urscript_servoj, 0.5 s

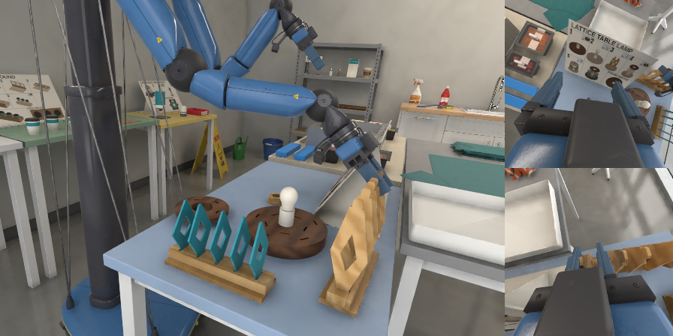R joints -4 28 59 -24 -46 34, 749 -230 186, 68 -24 -69, -33 -94 0, 29. L joints -2 18 128 0 -105 0, 581 200 436, 65 -2 -76, -3 -100 0, 94. Torso joints 793. Camera 580 -894 409, -17 94 -31, 98 20 7
servoj([-0.0752, 0.4905, 1.0258, -0.4179, -0.7990, 0.5988]) # right
rq_move(175) # right
servoj([-0.0311, 0.3117, 2.2317, 0.0010, -1.8310, 0.0023]) # left
rq_move(0) # left
set_torso([0.793])

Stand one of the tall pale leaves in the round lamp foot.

servoj([-0.0751, 0.4875, 1.0509, -0.4092, -0.8196, 0.5865]) # right
rq_move(255) # right
